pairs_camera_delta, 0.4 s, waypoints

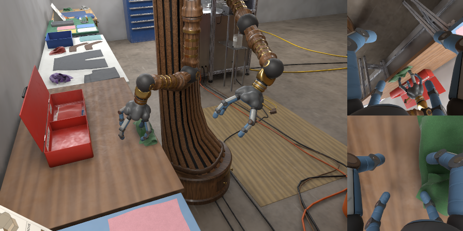R -206 75 1282, -29 77 56, 80 52 -30, 118, tips 0 -70 179, 71 0 179, 1 68 179, -70 0 179. L 252 30 1132, -54 79 29, 29 50 -82, 160, tips 0 89 179, 90 0 179, 0 -90 179, -90 0 179. Base. Camera 1599, -3 -86 -51

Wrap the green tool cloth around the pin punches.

R: position x=-3 y=+3 z=-3 rotation rx=-1.0 ry=-0.6 rz=-0.1 grip=+23 thumb thumb_x=+0 thumb_y=-5 thumb_z=+0 index index_x=+9 index_y=+0 index_z=+0 middle middle_x=-2 middle_y=+17 middle_z=+0 ring ring_x=-5 ring_y=+0 ring_z=+0 | L: position x=+0 y=+0 z=+0 grip=-1 thumb thumb_x=+0 thumb_y=+0 thumb_z=+0 index index_x=+1 index_y=+0 index_z=-1 middle middle_x=+0 middle_y=+1 middle_z=+0 ring ring_x=+0 ring_y=+0 ring_z=-1 | base forward=+0 left=+0 turn_left=+0.0
